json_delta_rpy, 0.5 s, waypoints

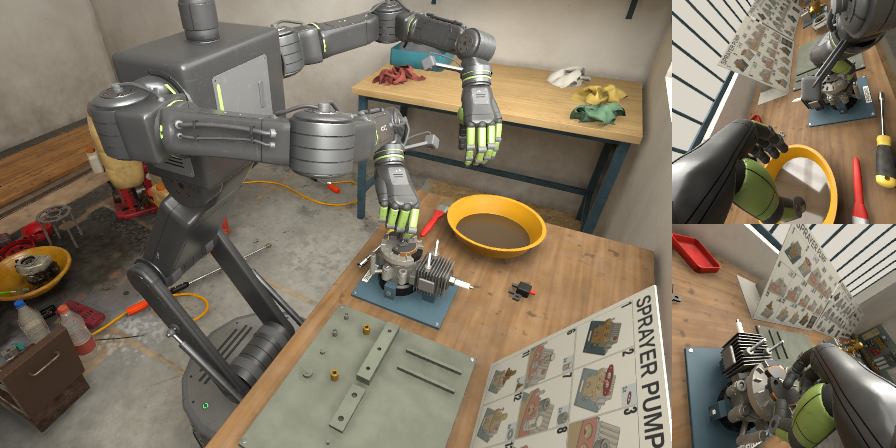R 424 14 943, 0 -23 -97, 67 -72 17, 7, tips 18 31 107, 18 61 108, 7 45 62, -10 43 56, -22 42 51. L 490 252 1031, 0 0 -100, -46 89 0, 59, tips 14 -10 124, 21 -84 125, 4 -84 125, -13 -83 121, -28 -85 109. Base. Camera 627 -635 1476, -37 71 -60, 89 45 -2

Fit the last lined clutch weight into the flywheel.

{"right": {"position": {"x": -0.3, "y": -2.7, "z": -0.1}, "rotation": {"roll": -0.2, "pitch": 0.2, "yaw": 0.0}, "grip": 0.03, "thumb": {"thumb_x": 0.0, "thumb_y": 2.6, "thumb_z": -1.6}, "index": {"index_x": 1.0, "index_y": -5.0, "index_z": -2.5}, "middle": {"middle_x": 0.0, "middle_y": -0.1, "middle_z": 4.3}, "ring": {"ring_x": 0.0, "ring_y": -1.2, "ring_z": 2.6}, "little": {"little_x": 1.0, "little_y": -1.2, "little_z": 2.6}}, "left": {"position": {"x": 0.2, "y": -0.9, "z": 0.2}, "thumb": {"thumb_x": 0.1, "thumb_y": -0.1, "thumb_z": 0.0}, "index": {"index_x": -0.4, "index_y": 0.4, "index_z": 0.1}, "middle": {"middle_x": 0.0, "middle_y": 0.2, "middle_z": 0.0}, "ring": {"ring_x": 0.1, "ring_y": -0.8, "ring_z": 0.0}, "little": {"little_x": 0.1, "little_y": 0.0, "little_z": 0.0}}}
